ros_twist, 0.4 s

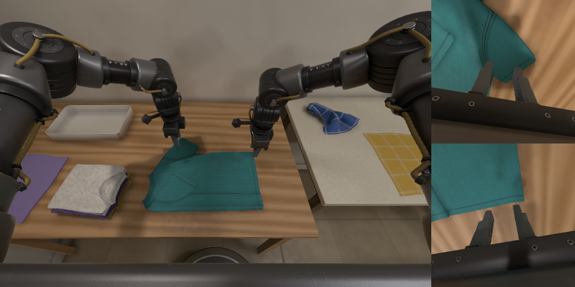R 528 -152 90, 1 0 -100, 100 1 1, 34. L 582 158 92, 0 0 -100, 100 0 0, 34. Base. Head 0 52. Camera 126 0 647, 61 0 -79, 0 -100 0

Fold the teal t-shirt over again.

right_twist: {linear: {x: 0.058, y: 0.001, z: -0.060}, angular: {x: 0.00, y: 0.03, z: -0.02}}
right_gripper: {position: 0.034}
left_twist: {linear: {x: 0.083, y: -0.011, z: -0.052}, angular: {x: 0.00, y: 0.01, z: 0.00}}
left_gripper: {position: 0.034}
cmd_vel: {linear: {x: 0.000, y: 0.000}, angular: {z: 0.000}}
head: {pan: 0.00, tilt: 0.00}
